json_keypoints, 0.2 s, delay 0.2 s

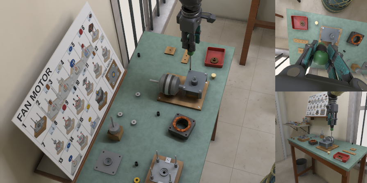R 682 -163 249, -3 -1 -100, 13 99 -1, 31. Camera 446 786 1278, 27 -53 -80, -93 -34 -9
{"arm": {"points": [685.2, -162.0, 369.0, 678.7, -188.5, 249.4, 685.2, -137.6, 248.8]}}

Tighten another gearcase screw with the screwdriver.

{"arm": {"points": [685.7, -164.1, 366.7, 666.0, -174.5, 247.2, 699.2, -152.2, 246.4]}}
